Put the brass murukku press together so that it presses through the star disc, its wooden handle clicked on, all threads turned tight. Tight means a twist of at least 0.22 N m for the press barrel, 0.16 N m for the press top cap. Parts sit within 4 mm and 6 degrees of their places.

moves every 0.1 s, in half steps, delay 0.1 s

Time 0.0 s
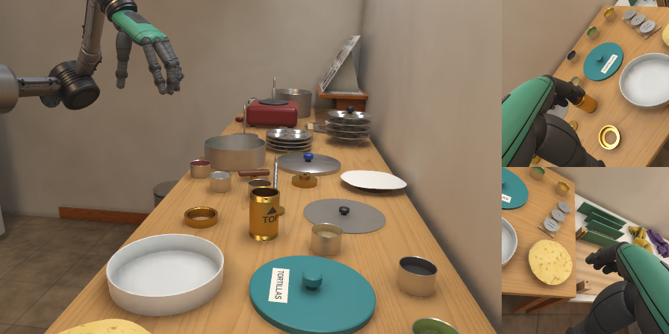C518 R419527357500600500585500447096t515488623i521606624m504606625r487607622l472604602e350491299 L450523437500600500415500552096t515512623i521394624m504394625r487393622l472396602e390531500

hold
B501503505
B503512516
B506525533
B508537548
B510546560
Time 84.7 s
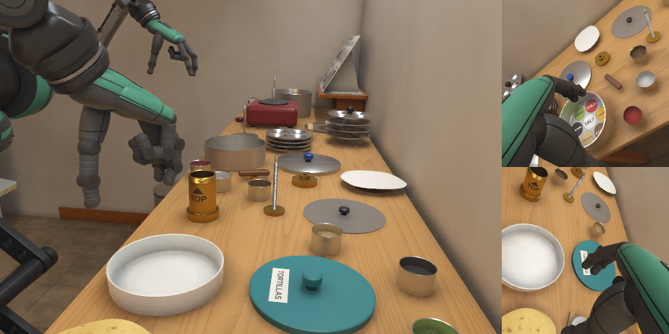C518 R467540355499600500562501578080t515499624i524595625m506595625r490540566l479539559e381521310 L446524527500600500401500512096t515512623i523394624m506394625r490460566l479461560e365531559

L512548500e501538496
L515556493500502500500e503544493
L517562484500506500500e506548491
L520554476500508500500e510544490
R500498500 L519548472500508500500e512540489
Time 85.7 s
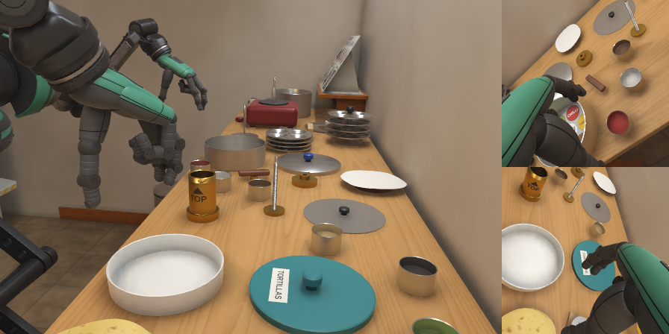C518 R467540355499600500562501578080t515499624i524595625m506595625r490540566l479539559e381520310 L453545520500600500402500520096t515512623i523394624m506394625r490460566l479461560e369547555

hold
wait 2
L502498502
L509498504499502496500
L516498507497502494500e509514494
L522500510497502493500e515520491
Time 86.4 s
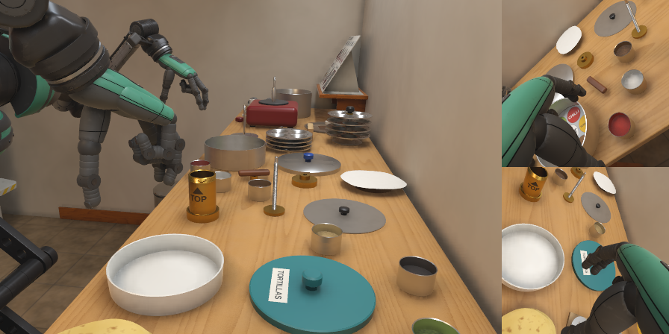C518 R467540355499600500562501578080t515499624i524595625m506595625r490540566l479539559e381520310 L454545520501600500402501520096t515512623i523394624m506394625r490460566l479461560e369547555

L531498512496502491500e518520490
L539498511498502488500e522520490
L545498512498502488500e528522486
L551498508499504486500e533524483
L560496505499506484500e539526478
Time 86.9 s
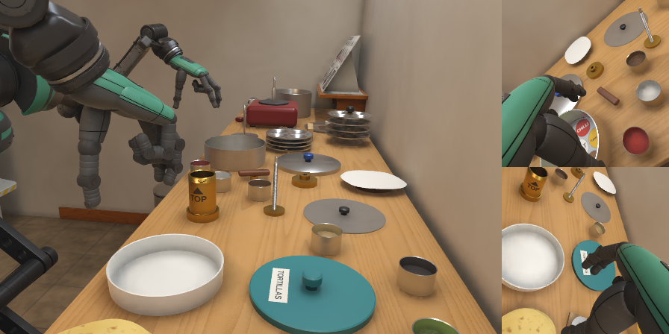C518 R467540355499600500562501578080t515499624i524595625m506595625r490540566l479539559e381521310 L464545523510599497403511522096t515512623i523394624m506394625r490460566l479461560e374552553

L565496501500508482500e546526475
L572492494502508481500e552522474
L577490485504510481500e559518470
L583484476506512480500e565510467
L584484463507512482500e570504462
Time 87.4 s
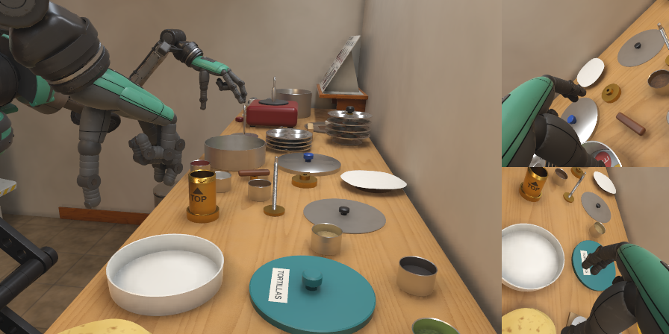C518 R467540355499600499562501578080t515499624i524595625m506595625r490540566l479539559e381521310 L483543522525597497408525530096t515512623i523394624m506394625r490460566l479461560e387558546

L584486449506512487500e573498457
L581488433501514494500e575490455
L575492416496516501500
L568496401493516507500
L558498389492514514500e572468443
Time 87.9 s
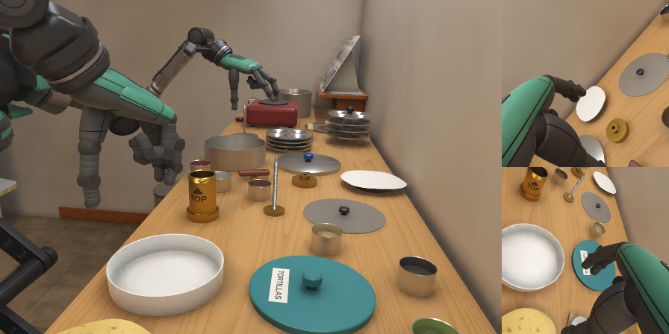C518 R467540355499600499562501578080t515499624i524595625m506595625r490540566l479539559e381521310 L503540508530595496414529541096t515512623i523394624m506394625r490460566l479461560e407555535

L546498383494514520500e567458444
L535496385496512521500e561452445
L524490391500510520500e554450445
L517486401503508518500e547446448
L512482416507504515500e536446454
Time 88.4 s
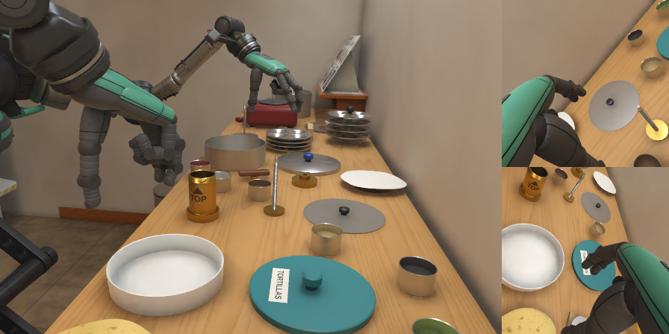C518 R467540355499600499562501578080t515499624i524595625m506595625r490540566l479539559e381521310 L514540479513599490415516550096t515512623i523394624m506394625r490460566l479461560e424544520

L507480431509502513500e528448458
L503478444508500509500e523452463
L504480456507500507500e517458470
L502482467507500505500e511466475
L500486478505500503500e509474482
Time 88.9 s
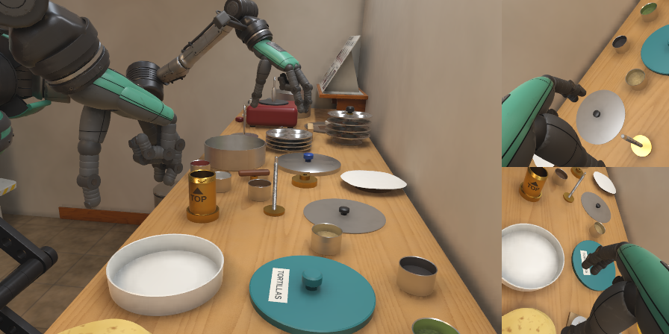C518 R467540355499600499562501578080t515499624i524595625m506595625r490540566l479539559e381520310 L516535461501600498415502553096t515512623i523394624m506394625r490460566l479461560e432531509

L500490488504498501500
L499496496
L500498498500500500500
hold
hold
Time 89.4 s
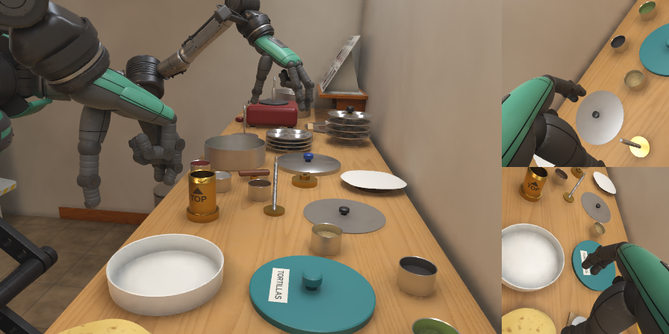C518 R467540355499600500562501578080t515499624i524595625m506595625r490540566l479539559e381520310 L516533458500600500415500552096t515512623i523394624m506394625r490460566l479461560e433527506

hold
L500518502t500495501i500509501m500506500
L500540502t500489501i500514501m500511500
L502562502t500489501i501513500m500512500
L502570502t500487500i501511500m500512500
L502574502t500488500i500512500m500512500
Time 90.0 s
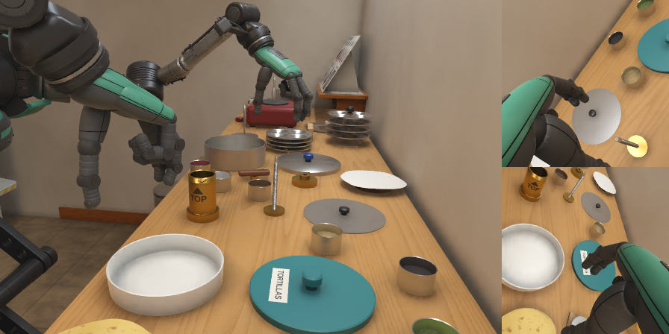C518 R467540355499600500562501578080t515499624i524595625m506595625r490540566l479539559e381520310 L516540458500600500415500552081t515502624i523408625m506404625r490460566l479461560e432531508

L502572500t500488500i500513500m500512500
L500566500t500488500i500512500m500512500
L500558502t500489500i500512500m500512500
L500550502t500490500i500507500m500512500
L500544500t500491500i500505500m500507500
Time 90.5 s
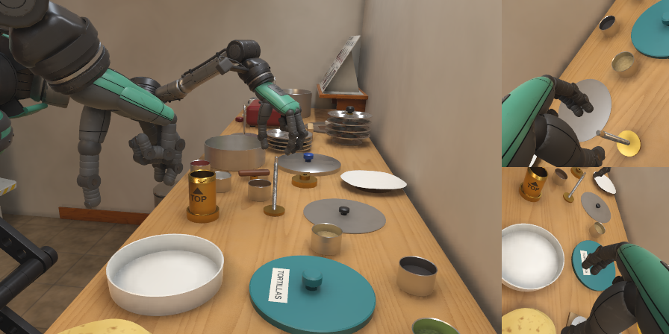C518 R467540355499600500562501578080t515499624i524595625m506595625r490540566l479539559e381520310 L516559458500600500415500552043t515484624i524427625m506423625r490460566l479461560e429541511

L500534500t500492500i500503500m500505500
L500526500t500497500m500503500
L500514500t500498499i500502499
Lt501489497i499506498m500506498r500500498l500500498e499498506
Lt500498500i500501500m500501500r500500499l500500499
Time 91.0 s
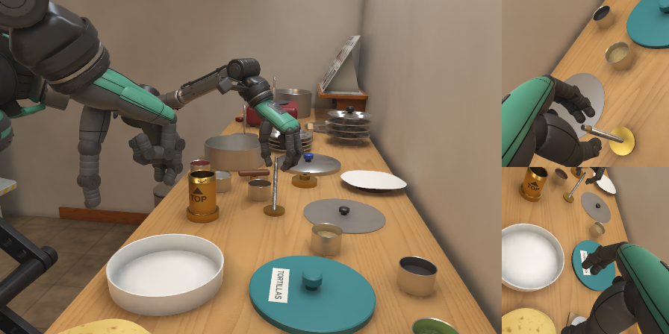C518 R467540355499600500562501578080t515499624i524595625m506595625r490540566l479539559e381520310 L516567458500600500415500553026t515474624i524433625m506433625r490460566l479461560e428545512

Lt500493499i500503500m500504499r500500498l500500499
Lt499503501i500499501m500501501r500500501l500500501
L498500500t500499501i500503501m500504501
Lt500504501i500503501m500504501
L500500500i500505500m500505500
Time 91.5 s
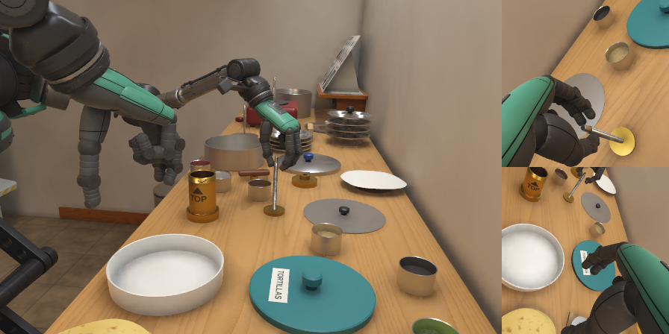C518 R467540355499600500562501578080t515499624i524595625m506595625r490540566l479539559e381521310 L516567458500600500415500553018t515470624i523436625m506437625r490460566l479461559e428545512

Li500506499m500506499
Li500506500m500506500
Li500505500m500505500
Li500505500m500505500
Lt500498500i500502500m500501500
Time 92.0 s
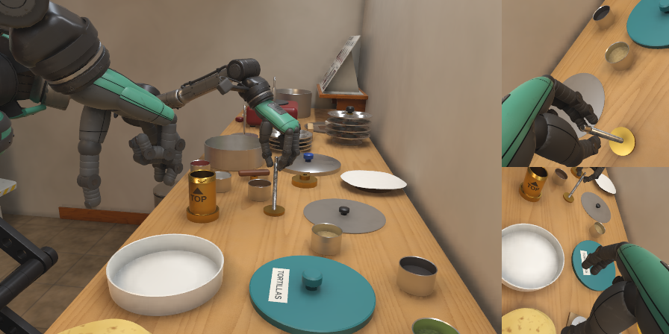C518 R467540355499600500562501578080t515499624i524595625m506595625r490540566l479539559e381521310 L516567458500600500415500553012t515472624i524445626m506446626r490460566l479461560e428545512

Lt500492499i499502499m500502499r500500499l500500499
Lt500497500i500502500m500502500r499500500l501500500
Lt500495500i500502500l501500500
Lt500498500i500501500m500500499
Lt500493498i499502498m500501498r500500498l500500498
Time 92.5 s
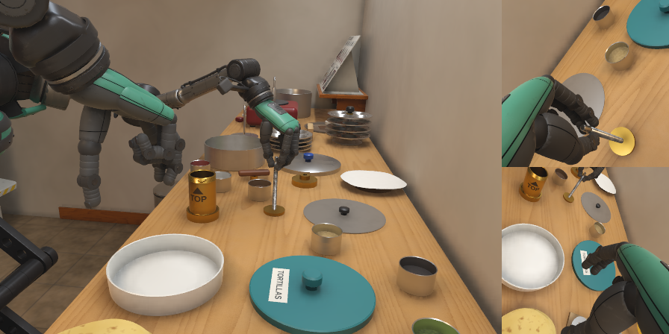C518 R467540355499600500562501578080t515499624i524595625m506595625r490540566l479539559e381521310 L516567458500600500415500553004t515468624i524448626m506450625r490460566l479461559e428545512

Lt500495498i499501499m500501499r501500497
L500494500t500495499i500503499m500502500l500500497
L498484500r500500497
L496470499t501497499l500499498
L494458499t501496499i499504499m500503499r500499498l500499498
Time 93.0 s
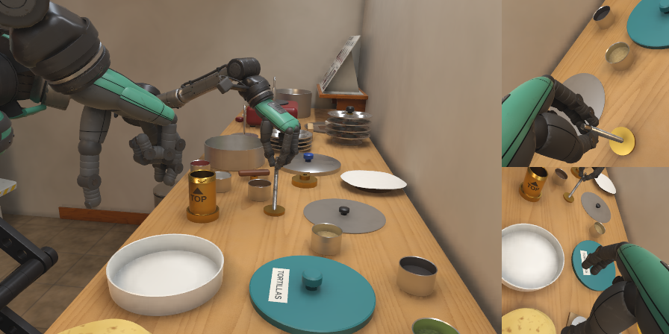C518 R467540355499600500562501578080t515499624i524595625m506595625r490540566l479539559e381521310 L516567458500600500415500553002t515466624i524448625m506450625r490460563l479461557e428544512

L485444497r500499498
L477432496t501494499i498505499r500499498l500499498
L466424494r500499498
L454422493t501493498m500503499r500499498l500499498
L441422489i499506498
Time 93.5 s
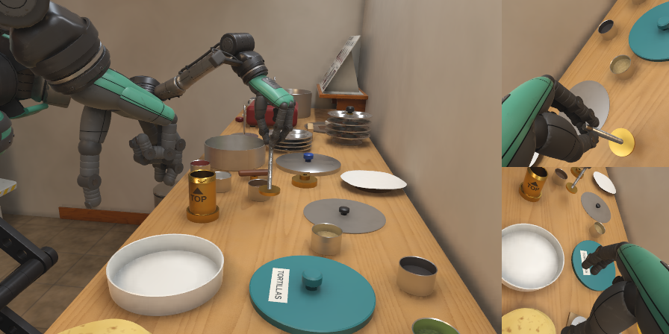C518 R467540355499600500562501578080t515499624i524595625m506595625r490540566l479539559e381521310 L512552458500600500415500552000t515465624i524449626m506451625r490459559l478459554e429539513

L433422489
L426424488
L424426488
L422434487500500502500e498472513
L424444486e498476511
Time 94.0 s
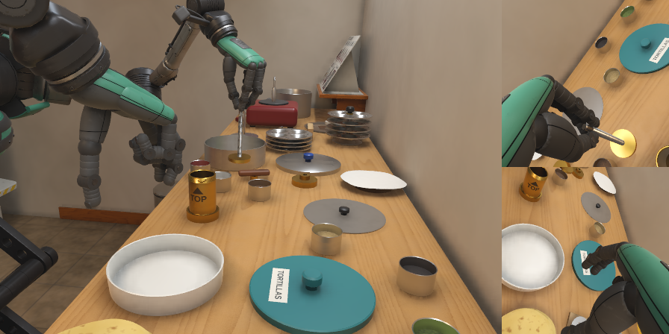C518 R467540355499600500562501578080t515499624i524595625m506595625r490540566l479539559e381521310 L497534455501600500415501552000t515466624i524449626m507452625r490458558l478459552e428535517

L430466487
L441488489500500502500
L456510492
L469524496
L483532497
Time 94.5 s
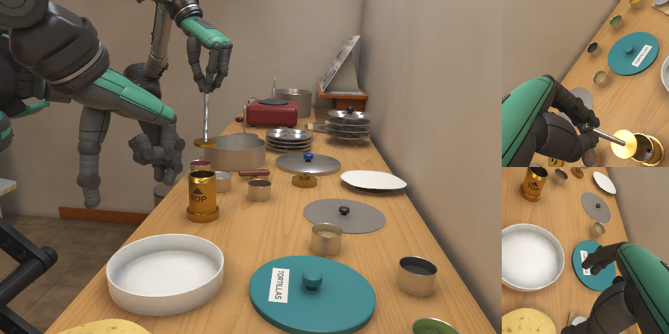C518 R467540355499600500562501578080t515499624i524595625m506595625r490540566l479539559e381521310 L479525452500600500415500552000t515466624i524450626m507452625r490458558l478459552e427533520

L491532498
L498526498
L500516500
L500508500
Lt502492498m499503498r499499499
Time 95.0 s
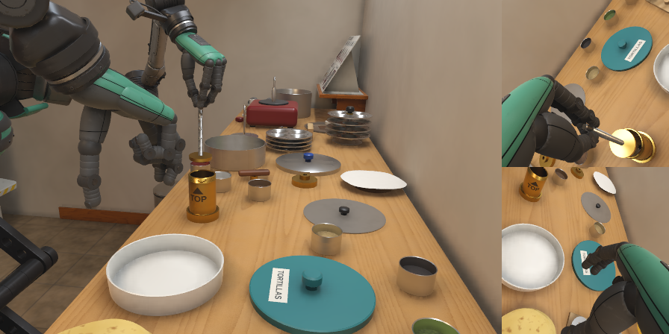C518 R467540355499600500562501578080t515499624i524595625m506595625r490540566l479539559e381521310 L476532451500600500415500552000t515466624i524449626m507452625r490458558l478459552e425537522

hold
hold
hold
L500502500i498506497m500501500
L502506498
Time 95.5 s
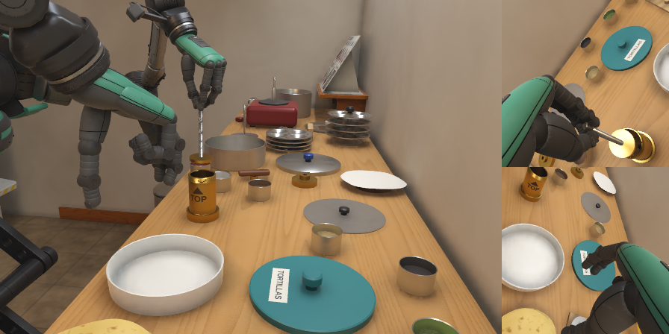C518 R467540355499600500562501578080t515499624i524595625m506595625r490540566l479539559e381521310 L476533451500600500415500552000t515465624i524449626m506454623r490457557l478459552e425538522

L502512498
L502518498
L504524497
L504528497
L502526500
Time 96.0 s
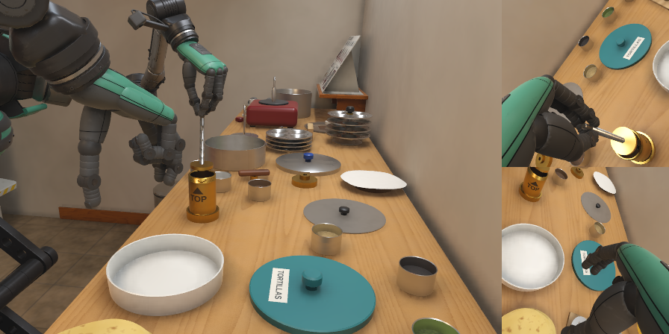C518 R467540355499600500562501578080t515499624i524595625m506595625r490540566l479539559e381521310 L476537451500600500415500552000t515464624i524449625m506454624r490457557l478459552e424540523

L500520500
L498514500
L498514500
hold
hold
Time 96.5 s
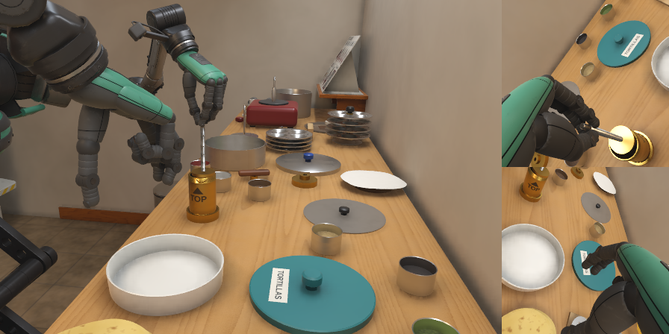C518 R467540355499600500562501578080t515499624i524595625m506595625r490540566l479539559e381521310 L476542450500600499415500552000t516464624i524450625m506455623r490457557l478459552e423542524

hold
L502506500
L502504500m500498501
L502494500
L500484500
L500476500t500494498i498504499m501500500
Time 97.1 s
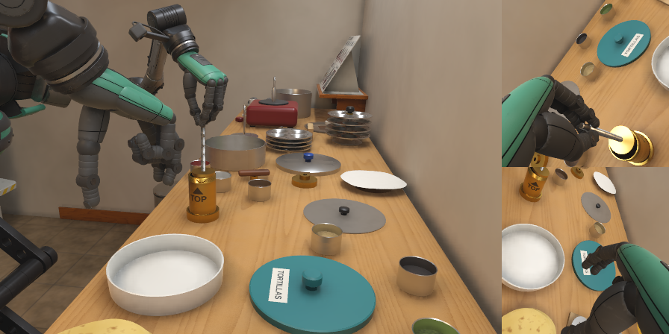C518 R467540355499600500562501578080t515499624i524595625m506595625r490540566l479539559e381521310 L476541450500600500415500552000t516464624i524450625m506454623r490457557l478459552e423542524

L498474500
L498482500
hold
hold
hold
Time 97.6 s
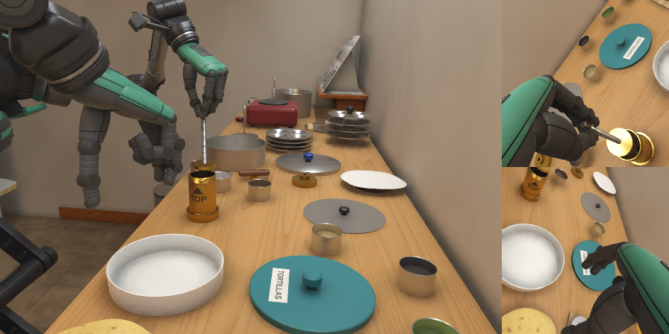C518 R467540355499600500562501578080t515499624i524595625m506595625r490540566l479539559e381521310 L476537450500600500415500552000t516463624i524448626m506454624r489457557l478459552e424540523

L498502498
L496508499
L494514499
L494516499
L494518499
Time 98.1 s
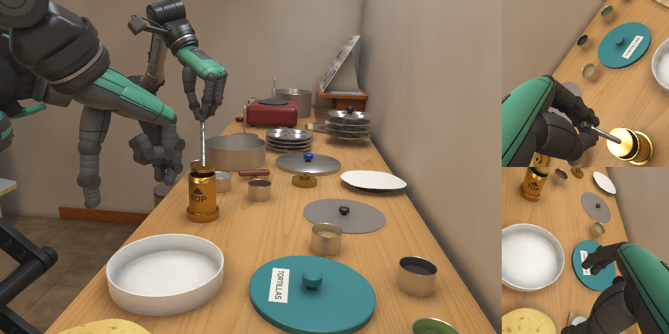C518 R467540355499600500562501578080t515499624i524595625m506595625r490540566l479539559e381521310 L476539450500600500415500552000t516463624i524448626m507454624r490457557l478459552e423541523

L496518499
L498514500
L498510500
hold
hold
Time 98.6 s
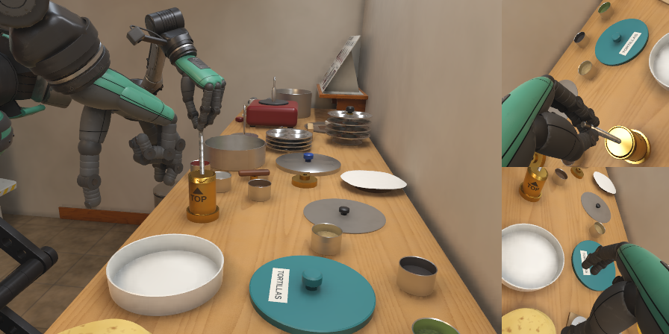C518 R467540355499600500562501578080t515499624i524595625m506595625r490540566l479539559e381521310 L475544450500600500415500552000t516463624i524448626m506454624r490457557l478459552e422543525

hold
hold
hold
hold
L498496500
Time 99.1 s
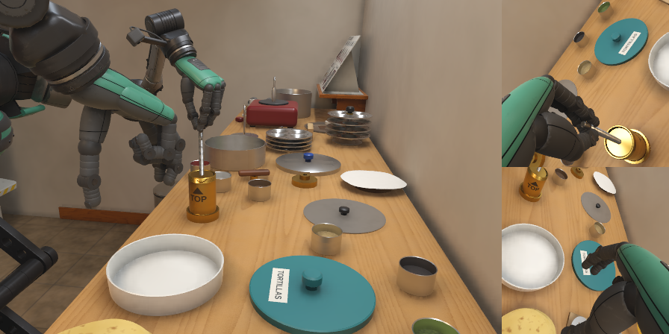C518 R467540355499600500562501578080t515499624i524595625m506595625r490540566l479539559e381521310 L475544450500600500415500552000t516463624i524448626m506454624r490457557l478459552e422543525

hold
hold
hold
L500516500
L500532500
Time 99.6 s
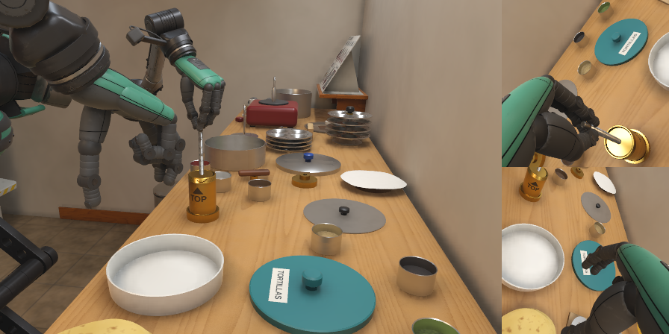C518 R467540355499600500562501578080t515499624i524595625m506595625r490540566l479539559e381521310 L475544450500600500415500552000t516463624i524448626m506454624r490457557l478459552e422543525

L500540500
L500538502502498500500
L500536500
L498534500
L498532500
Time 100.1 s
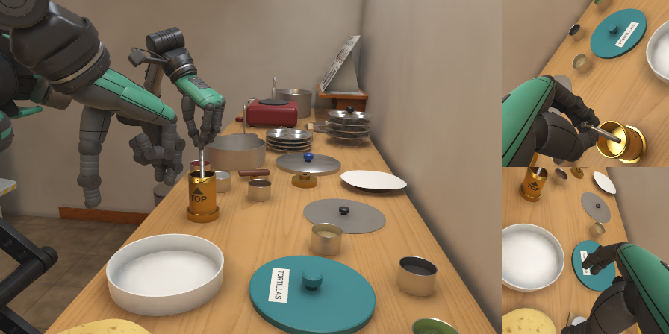C518 R467540355499600500562501578080t515499624i524595625m506595625r490540566l479539559e381521310 L475554450500600500414499552000t516463624i524448626m507454624r490457557l478459552e419547527

L500530502
L500526500
L500522500
L500520500
L500518500
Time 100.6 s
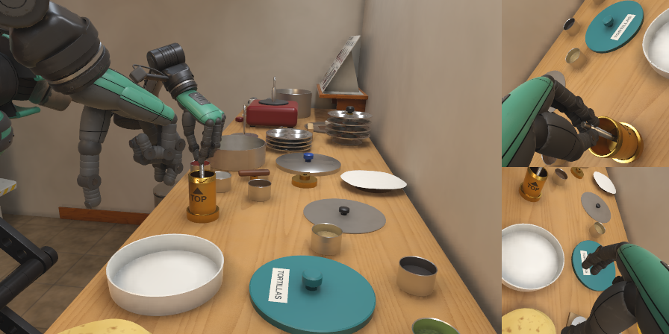C518 R467540355499600500562501578080t515499624i524595625m506595625r490540566l479539559e381521310 L475562450499600500414499552000t516463624i524448626m507454624r490457557l478459552e416550528

L498514500
L498512500
hold
hold
L500502500t499495499i499504499
Lt500498500i500501500
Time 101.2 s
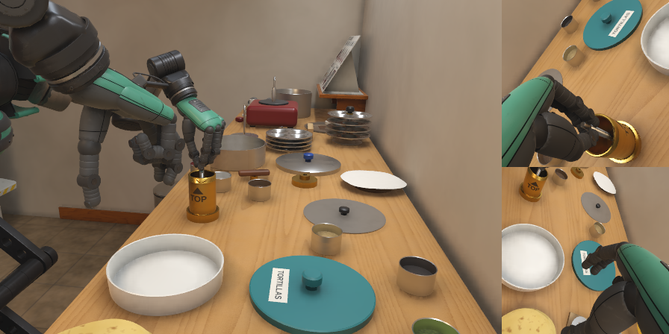C518 R467540355499600500562501578080t515499624i524595625m506595625r490540566l479539559e381521310 L475565450500600500414500552000t516464624i524448626m506454624r490457557l478459552e415552529

L500500500500498500500t500501500i500499500m500499500
L500498502i500498500m500498500
L510490508t500502499i500497500m500497500
L522482520t500502500i501493501m500496501
L539484533500494500500t500506500i501490500m501491501r500501501l500501501
L552496545500488500500t499512500i499482498m501480501r500502504l501501504
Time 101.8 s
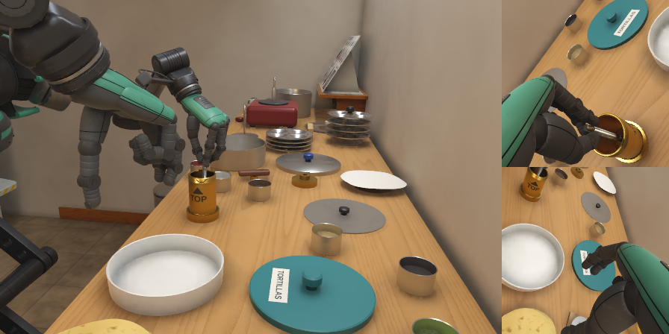C518 R467540355499600500562501578080t515499624i524595625m506595625r490540566l479539559e381521310 L478563453500600500414500551004t516468624i524446627m506451624r490457557l478459552e415551529

L564508557500484500500t499516500i499482497m500478501r500500504l500500503
L572514563500480498500t499517500i499482499m499479501r500501503l500500503
L576516567500476498500t500517501i500485501m499482501r500500502e501490504
L579516568500474500500t500517500i500485500m500483500r500500502l500500502
L579514568500472500500t500518500i500484500m500483500r500500502
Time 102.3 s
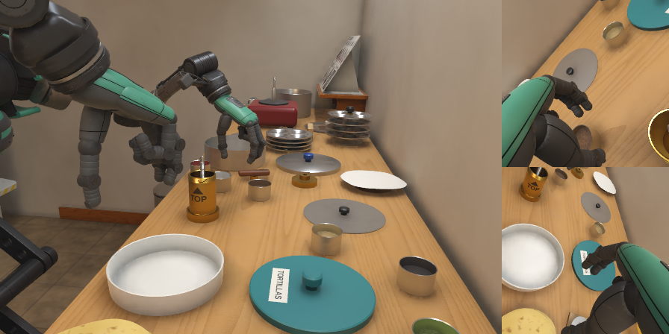C518 R467540355499600500562501578080t515499624i524595625m506595625r490540566l479539559e381521310 L496566469500600500406500535057t515491625i524419626m506420625r490459562l478459557e415549530

L576516567500472498500t500516499i500485500m500484500r500500502
L579516568500472498500t500509500i500490500r500500502
L579518568500472498500t500501500l501501501
L578516566500472498500t500497500r500501501
L578516564502474498500t500497500
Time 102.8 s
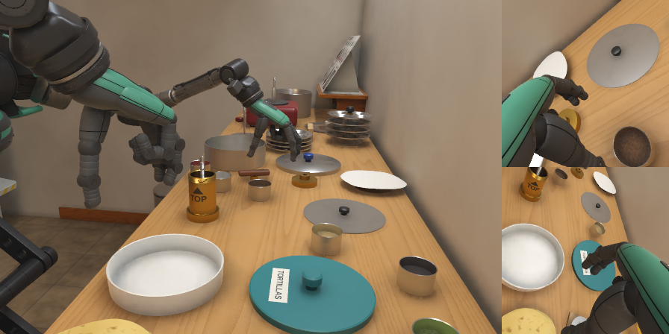C518 R467540355499600500562501578080t515499624i524595625m506595625r490540566l479539559e381520310 L517570487499600499401499511091t515508624i524401625m506401625r490459565l478460558e420547525

L575514563502476498500r500501501l501501501
L573516561502478498500
L563520553500480498500
L551526541500484498500
L534530526502488498500
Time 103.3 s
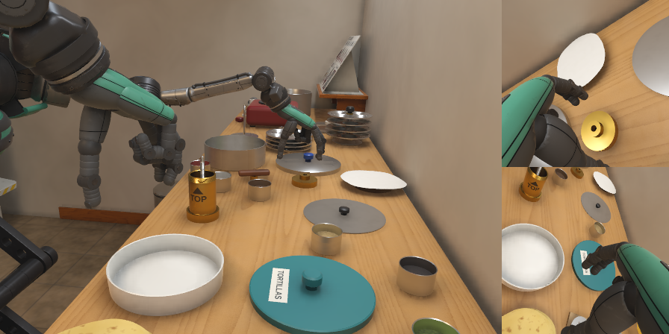C518 R467540355499600499562501578080t515499624i524595625m506595625r490540566l479539559e381520310 L536575503499600499400499491089t515506624i524401625m506401625r490460566l479461559e428540514

L519532515502492500500
L507522507502496500500
hold
hold
hold
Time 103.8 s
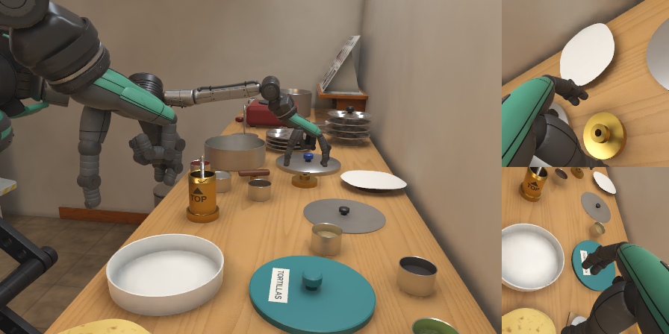C518 R467540355499600500562501578080t515499624i524595625m506595625r490540566l479539559e381520310 L539580506500600500401500486089t515506624i524401625m506401625r490460566l479461559e431538508

L501518504
L502536510
L502546510500500498500
L503542504
L500538500
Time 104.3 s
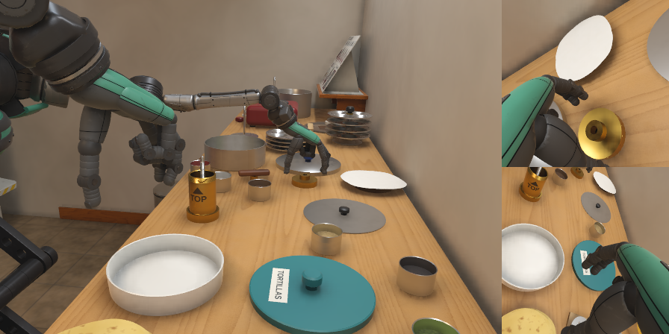C518 R467540355499600500562501578080t515499624i524595625m506595625r490540566l479539559e381520310 L540586507500600500401500486089t515506624i524401625m506401625r490460566l479461559e431539507

L500528498
L498516500
hold
L500500502
hold
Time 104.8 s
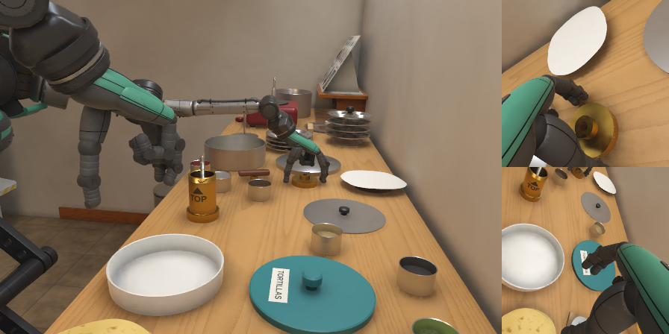C518 R467540355499600500562501578080t515499624i524595625m506595625r490540566l479539559e381520310 L540593507501600500401501486089t515506624i524401625m506401625r490460566l479461559e431542506

hold
Lt500496500i500503500m500503500
Lt500490500i500508500m500508500
Lt500487500i500512500m500512500
Lt500487500i500511500m500512500
Lt500497500i500501500m500501500
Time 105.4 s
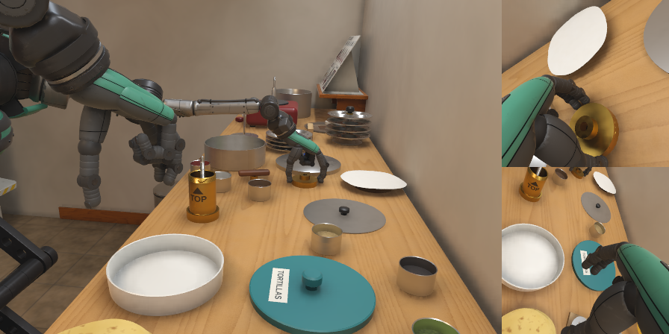C518 R467540355499600500562501578080t515499624i524595625m506595625r490540566l479539559e381520310 L540593507501600500401501486069t515495624i524412625m506411625r490460566l479461559e431541506

Lt500492501i500501501m500501500r500500498l500500499
Lt501484500i499505500m500504499r500500497l500500497
Lt501480499i499509500m500508499l501500497
L500496500t501482499m500509499r500500497
L500478498t501481498i499512500m500511499r500500497l501499498
